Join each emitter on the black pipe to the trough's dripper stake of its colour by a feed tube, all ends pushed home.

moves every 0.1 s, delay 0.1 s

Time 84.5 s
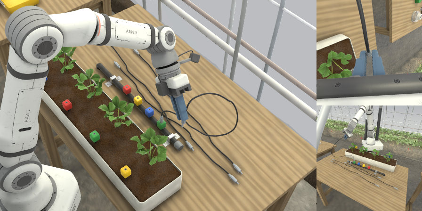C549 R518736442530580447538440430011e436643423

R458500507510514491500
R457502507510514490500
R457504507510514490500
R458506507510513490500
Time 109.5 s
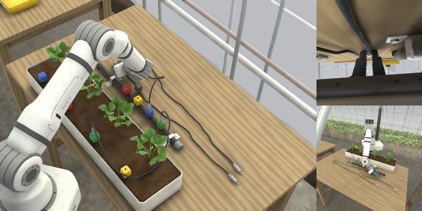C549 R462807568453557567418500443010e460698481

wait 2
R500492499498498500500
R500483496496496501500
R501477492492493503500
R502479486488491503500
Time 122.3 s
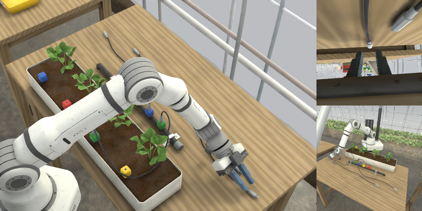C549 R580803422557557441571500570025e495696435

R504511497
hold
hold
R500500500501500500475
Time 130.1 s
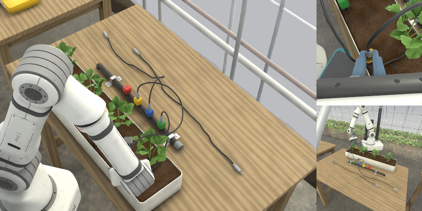C549 R481773424481577561596501529020e448646396

hold
hold
R500499500
R500492497500501501500
R501484493499503502500
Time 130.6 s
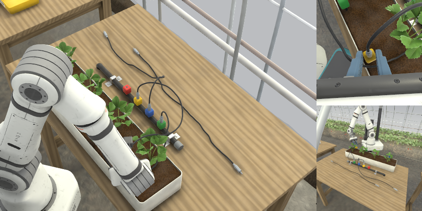C549 R481772423481577561596501529025e447645396

R500477494498507505500
R498475499497511508500
R495474507496514510500
R493473513496516511500
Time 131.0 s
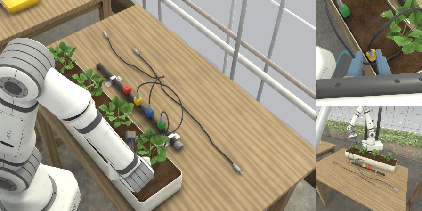C549 R480762423482578560598512515025e436641398

R491473518496516511500
R491475522497516511500
R490477527497516511500
R490478530497516511500
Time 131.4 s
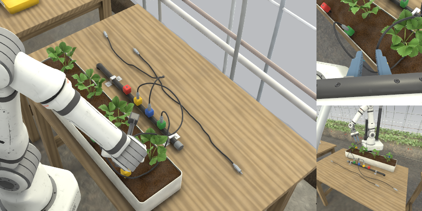C549 R477752432483578560596527491025e422639402

R489479533498516511500
R490481535498516512500
R490483538498516512500
R490484540498516512500
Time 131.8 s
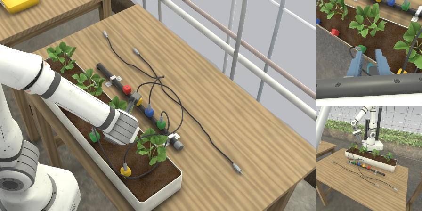C549 R472744446484578561586541469025e410638403

R489486541499516512500
R490488542499515512500
R491491545499515512500
R491493547499515512500
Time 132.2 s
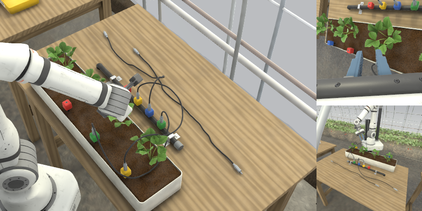C549 R468739463484577562569553451025e406638402

R490495547499516512500
R491496548499516513500
R491498549499515513500
R492500550500515513500
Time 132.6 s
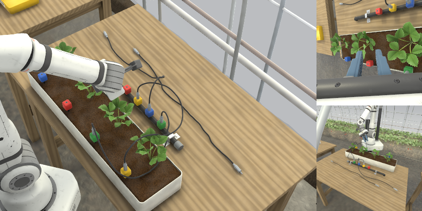C549 R464737483484576563546562437025e410638403

R492502550500515513500
R492503551499514514500
R493506551499514514500
R494508552500514514500
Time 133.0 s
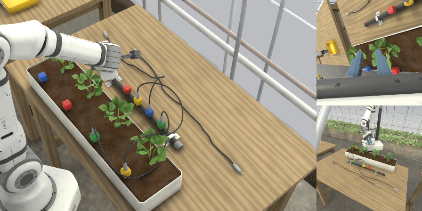C549 R460738504483574565520568429025e418639412

R494510551500514514500
R494512551499514514500
R495514552499514514500
R495515552499513514500
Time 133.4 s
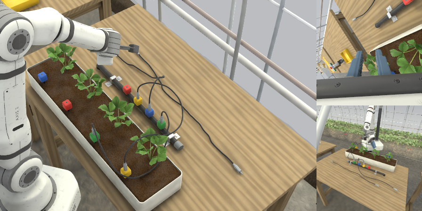C549 R457743525482571568492568427025e426642426

R495517551499513515500
R496519550499513515500
R497522549499513515500
R497523549499513515500
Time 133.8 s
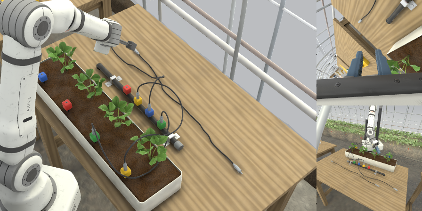C549 R454752548479568570462560430025e433649442

R497525548499512516500
R498526548499512516500
R499529546498512516500
R499530545498511516500
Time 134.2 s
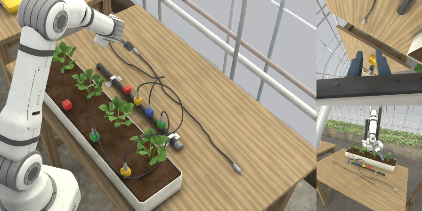C549 R453761565476565572441549436025e438660459

R499531544498511516500
R500533542498511516500
R500534540497511516500
R501535538497511516500
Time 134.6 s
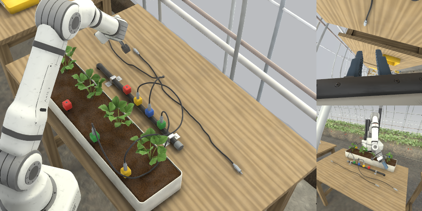C549 R452773582472562573423531445025e441674474

R501536536497510516500
R501537533497510517500
R502535529497509516500
R502533525497508514500
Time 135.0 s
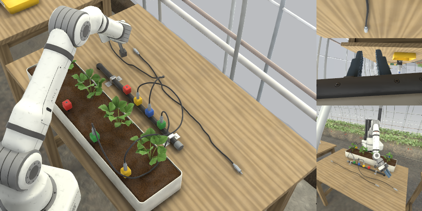C549 R452787596468559574411508455025e444692486

R502529519498506509500
R501524513
R501515507500501501500
hold
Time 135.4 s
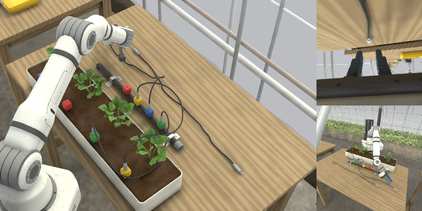C549 R452797602467557575409500460025e445703491

hold
hold
hold
R495503510
R490507520
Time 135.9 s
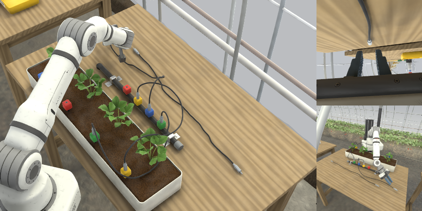C549 R452797602467557575408500460025e445705491

R486514528
R487518529
R490519522
R494517512
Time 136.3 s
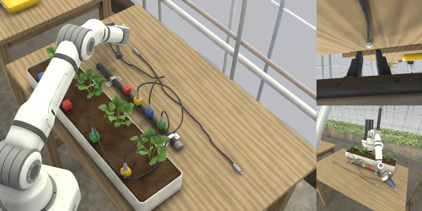C549 R447803613467558575409500460025e442718496

R498510504501501499500
R500503501
hold
R500500500500500500475
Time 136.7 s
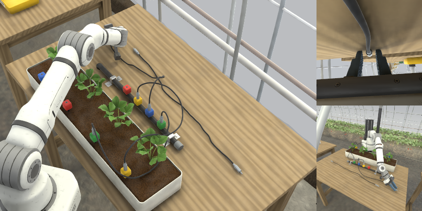C549 R446807615468557575408501460025e441721497

hold
hold
hold
hold
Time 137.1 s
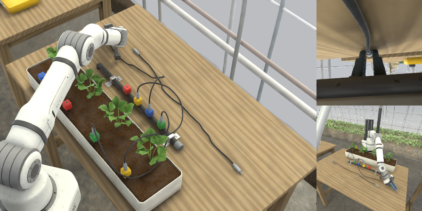C549 R446807615468557575408501460010e441721497

hold
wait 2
R499488500
R498474499499499499500
R496459496498496495500
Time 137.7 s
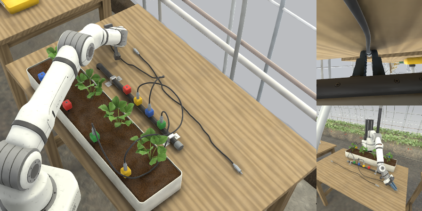C549 R446804615468557575408501460010e441717496

R493453493496494492500
R489448491495492489500
R486447489494491488500
R484447485494490487500
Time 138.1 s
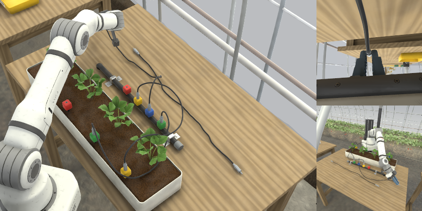C549 R441782612469567568414511450010e437700492

R483448482494490486500
R480451478494490486500
R479453476493489485500
R479457473493489485500
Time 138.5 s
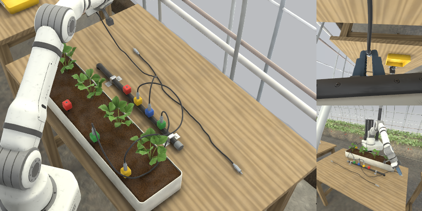C549 R434762603474577558425522437010e430682484

R479460471493489485500
R478464469493489485500
R478468468492489484500
R478474466492488484500
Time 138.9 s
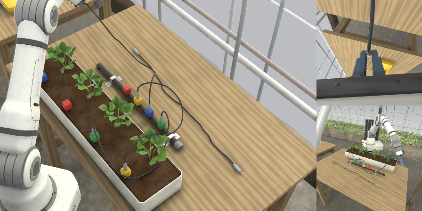C549 R426748593482586548440529426010e421669475

R478478464493488485500
R479482463493489485500
R480485462493489485500
R480490462492489484500
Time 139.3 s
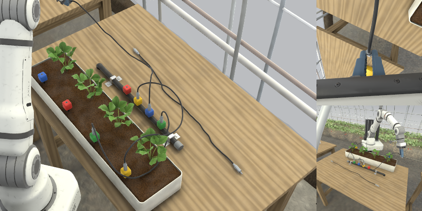C549 R417739578495593537460533415010e414659465

R481494461493489484500
R482498461493489485500
R483501460493489485500
R484505460492489485500
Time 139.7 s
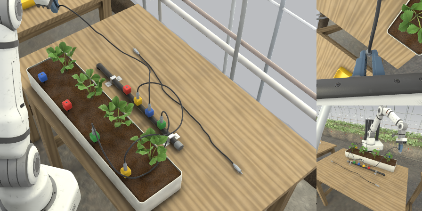C549 R409737562511595529481531407010e407652455

R484509460492489485500
R486513461493489485500
R488517461493489485500
R489521462493489484500
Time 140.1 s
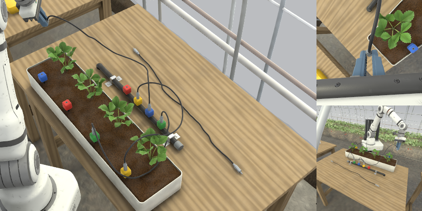C549 R403742546527593523502523403010e402649448

R490524463493489484500
R491529465493489485500
R493532468493489485500
R496534473493490486500
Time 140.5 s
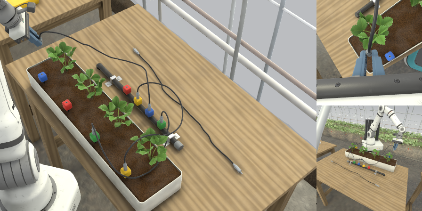C549 R399752531544587520522511403010e396648446

R497534478494491488500
R499530485497495492500
R499525491499498497500
R500515496
